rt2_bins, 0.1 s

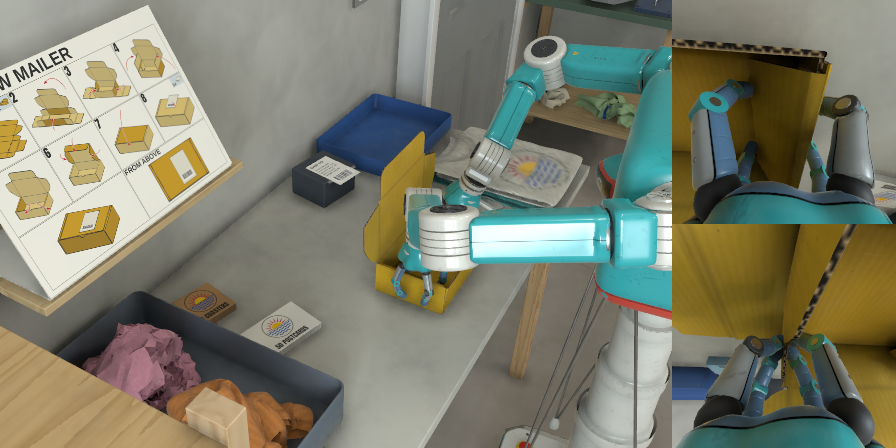R 469 -91 844, 38 2 -93, 64 72 28, 0, tips 0 -6 123, 9 0 122, 0 7 122, -8 0 122. L 454 132 828, -2 0 -100, -69 72 1, 80, tips 0 36 123, 50 0 123, 0 -58 123, -29 0 124. Base. Camera 115 1286 1868, 33 -73 -59, -91 -42 1

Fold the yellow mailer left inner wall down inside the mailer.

0 128 128 128 128 128 128 255 128 128 128 128 128 128 128 128 128 128 128 128 128 128 128 128 128 128 106 128 126 128 128 128 128 128 128 128 128 128 128 128 128 128
